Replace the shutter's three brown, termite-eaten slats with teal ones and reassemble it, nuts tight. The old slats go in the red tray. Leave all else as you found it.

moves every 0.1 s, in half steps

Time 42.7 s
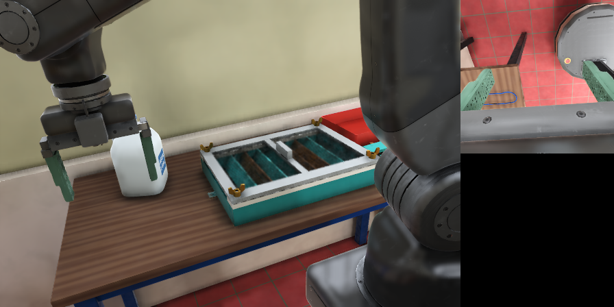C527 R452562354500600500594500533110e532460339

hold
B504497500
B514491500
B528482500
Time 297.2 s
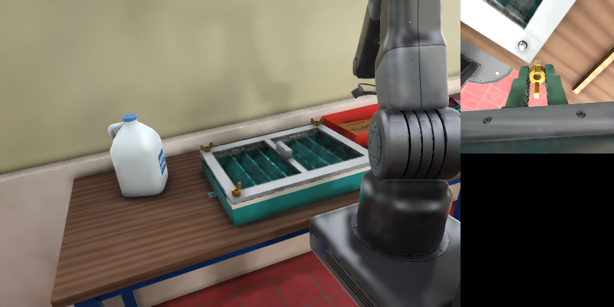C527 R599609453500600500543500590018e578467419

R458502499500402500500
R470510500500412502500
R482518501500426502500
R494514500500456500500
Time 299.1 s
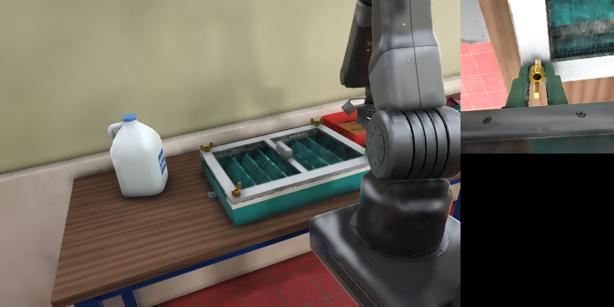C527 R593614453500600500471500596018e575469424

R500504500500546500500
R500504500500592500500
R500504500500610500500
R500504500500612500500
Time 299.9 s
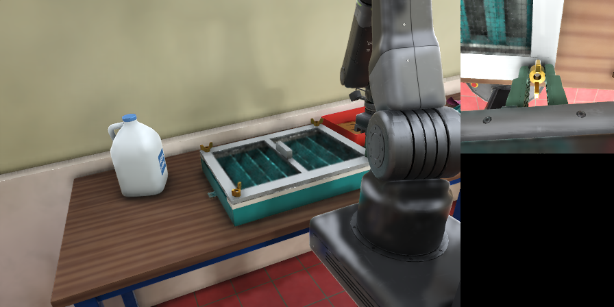C527 R593614453500600500593500537018e575470424

R500504500500612500500
R500504500500604500534
R500504500500564500500
R500504500500524500500
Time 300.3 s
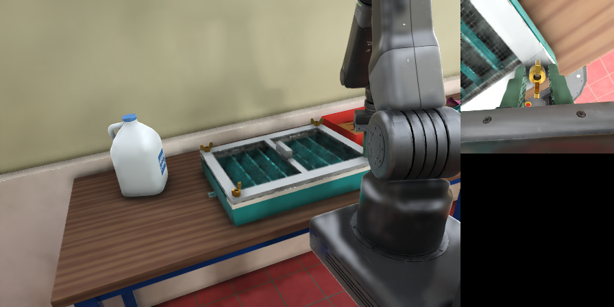C527 R593614453500600500598500478037e575470424

hold
R500500498
hold
hold
hold
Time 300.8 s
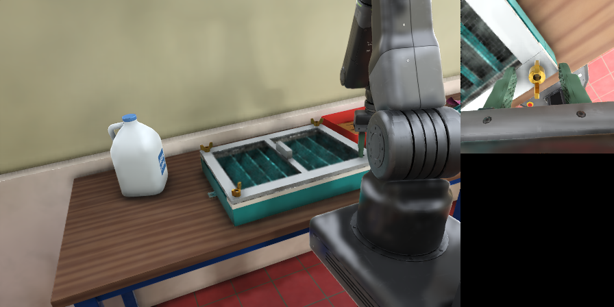C527 R593614453500600500597500477052e575470424

R517498515500504500500
R536496529500506500500
R543496521500508500500
R540500503500508500500
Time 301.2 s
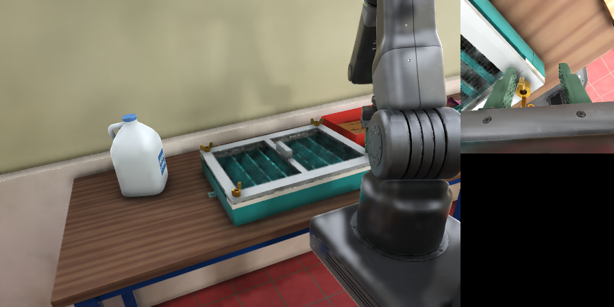C527 R600613457500600500596500473052e578470425

R537502489500508500500
R534502478500508500500
R517500463500508498500
R499500452500508498500
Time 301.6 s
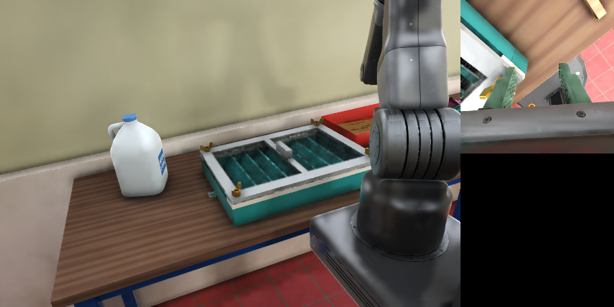C527 R605613451500600500594500467052e583470424

R484502449500508500500
R473502454500508500500
R464500473500508500500
R460500495500508500500
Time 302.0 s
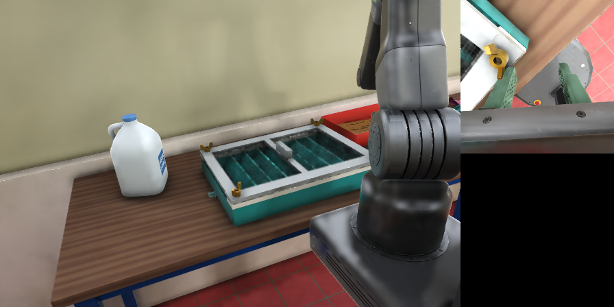C527 R599614444500600500592500461052e580468420

R461502511500508500500
R466502524500508500500
R485502535500508500500
R505502542500508502500
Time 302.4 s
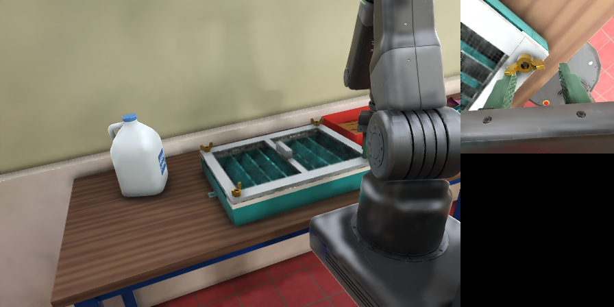C527 R594614450500600500589500455052e575469422

R521502544500508502500
R529502536500508500500
R535500517500510500500
R536500495500510500500
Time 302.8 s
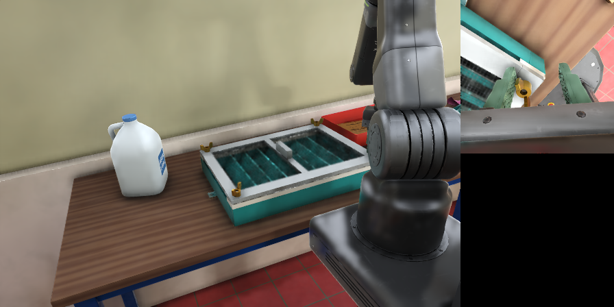C527 R601614455500600500586500449052e579470425

R534502478502508500500
R526502468500508500500
R507500458500508498500
R487500453500508498500
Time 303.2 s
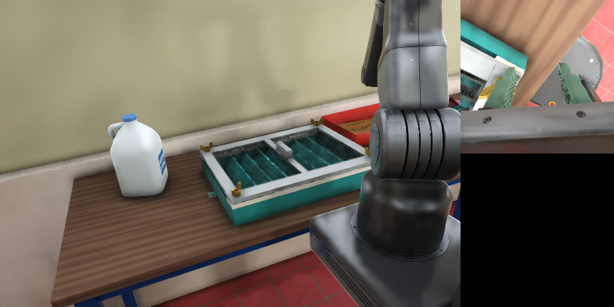C527 R604614448500600500583500444052e583470423

R471502456500508500500
R465502463500508500500
R461500483500508500500
R460500505500508500500
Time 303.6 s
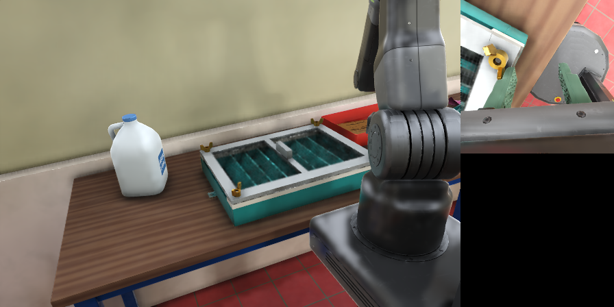C527 R597614443500600500579500439052e578468420

R464502522500508500500
R474502530500508500500
R493502538500508502500
R515502541500508502500
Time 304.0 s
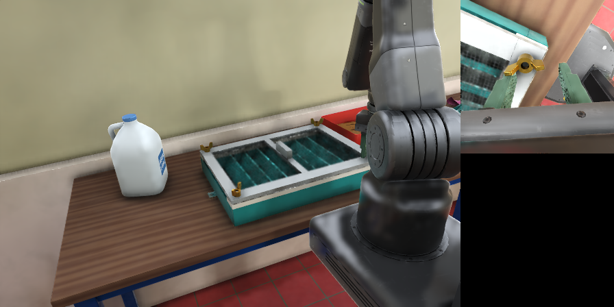C527 R593614449500600500575500434052e575469422

R531502536500508500500
R530502526500508500500
R499502510
R466502496
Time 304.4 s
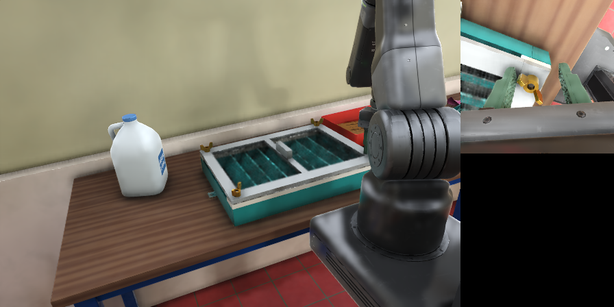C527 R595614454500600500572500431052e577470425

R469502492
hold
hold
R498500498500500500460
R498500500500500500460
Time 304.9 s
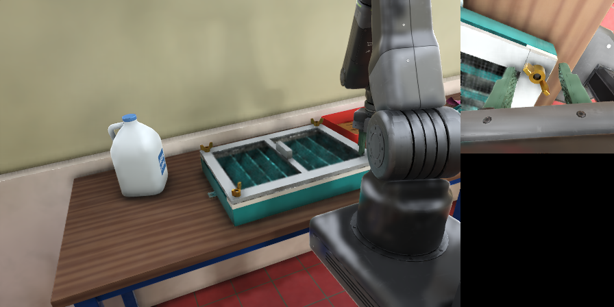C527 R593615453500600500572500431052e575470425

R500502500500500500460
hold
R500500498500500500460
R500500498500500500472
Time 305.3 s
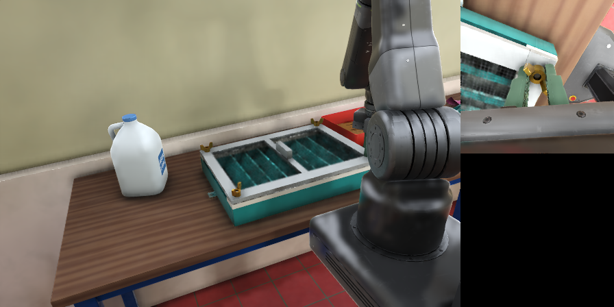C527 R593615453500600500572500431018e575470425

hold
hold
hold
hold
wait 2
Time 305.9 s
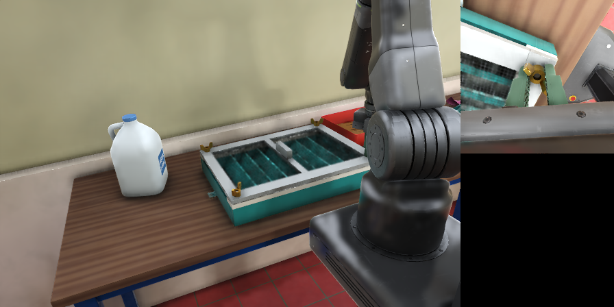C527 R593615453500600500572500431018e575470425

R500500500500540500500
R500500500500580500500
R500500500500594500500
R500500500500594500500
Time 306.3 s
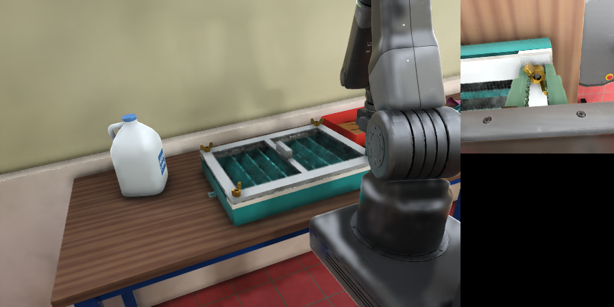C527 R593615453500600500524500403018e575470425

R500500500500594500500
R500500500500596500500
R500500500500596500500
R500500500500594500500
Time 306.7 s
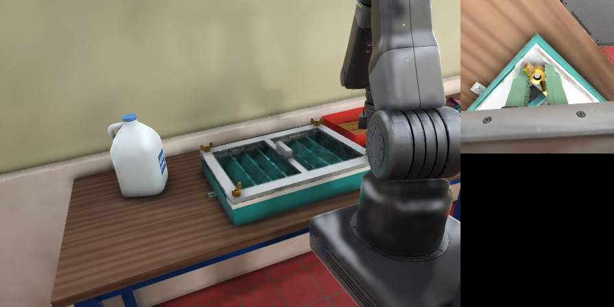C527 R593615453500600500454500411018e575470425

R500500500500594500500
R500500500500590500500
R500500500500558500500
R500500500500526500500
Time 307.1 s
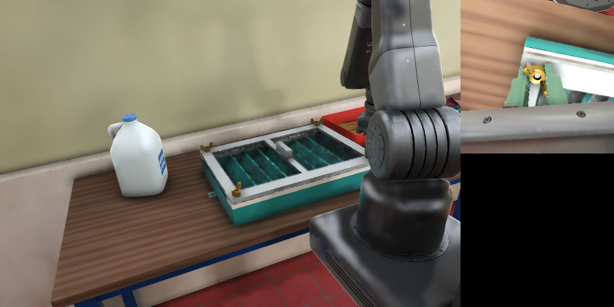C527 R593615453500600500419500442018e575470425

hold
hold
R500500500500508500534
hold
hold
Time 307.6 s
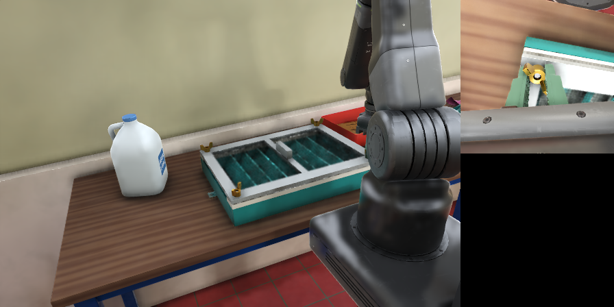C527 R593615453500600500418500443018e575470425

hold
hold
hold
hold
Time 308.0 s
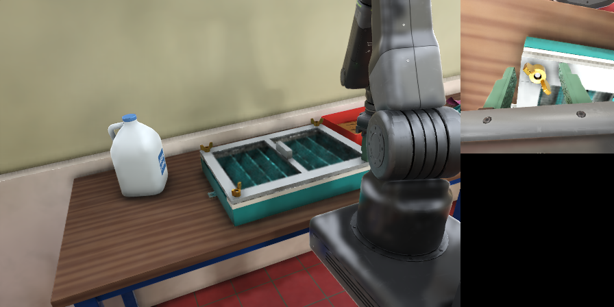C527 R593615453500600500416500445052e575470425

hold
R500470498
R502436500500500500518
R516406505
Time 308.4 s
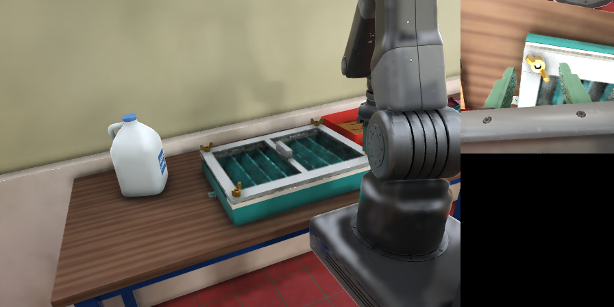C527 R593605453500600500416500445052e575466417

R531394510
R533408508
R526436508
R514468505
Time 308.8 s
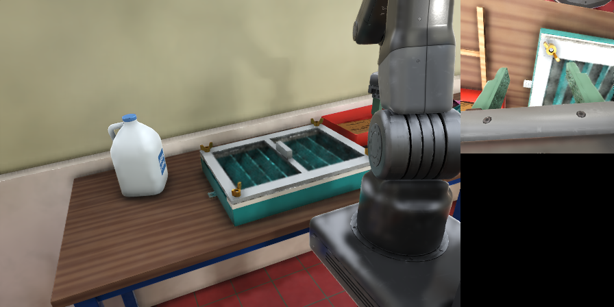C527 R600587456499600500416500445070e575460400

R504492502
hold
hold
hold
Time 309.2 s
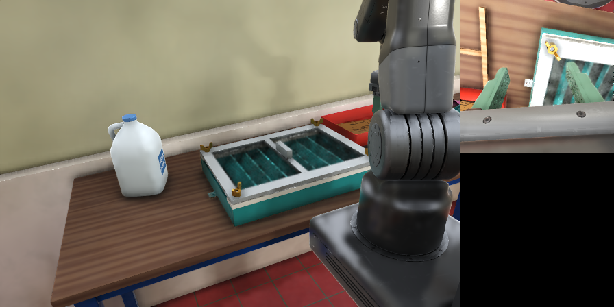C527 R600587456500600500416500445070e575460399

hold
hold
hold
hold
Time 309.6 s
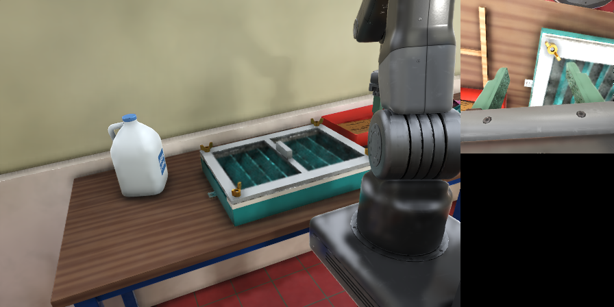C527 R600587456500600500416500445070e575460399

hold
hold
hold
hold
